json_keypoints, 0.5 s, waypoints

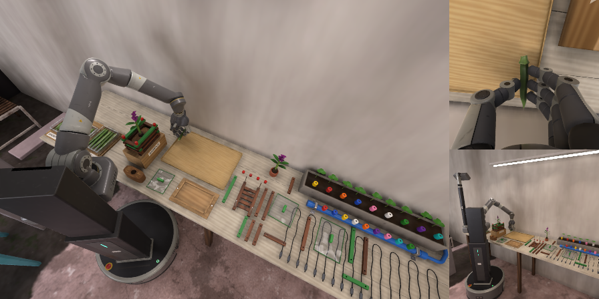R 484 -392 85, 1 0 -100, 47 88 0, 11, tips 0 -18 176, 30 15 178, 0 16 178, -30 17 178. Base. Camera -421 -517 1139, 57 -11 -81, -10 -99 6
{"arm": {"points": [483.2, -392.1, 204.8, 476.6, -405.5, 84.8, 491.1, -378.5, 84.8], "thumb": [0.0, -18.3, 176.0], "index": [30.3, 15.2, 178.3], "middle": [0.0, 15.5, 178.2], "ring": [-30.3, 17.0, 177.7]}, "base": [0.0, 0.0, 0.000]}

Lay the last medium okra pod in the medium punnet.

{"arm": {"points": [579.8, -292.2, 210.2, 580.2, -298.0, 89.9, 579.1, -278.1, 90.6], "thumb": [0.0, -12.1, 173.7], "index": [30.3, 12.5, 177.4], "middle": [0.0, 10.9, 176.5], "ring": [-30.3, 14.6, 176.8]}}
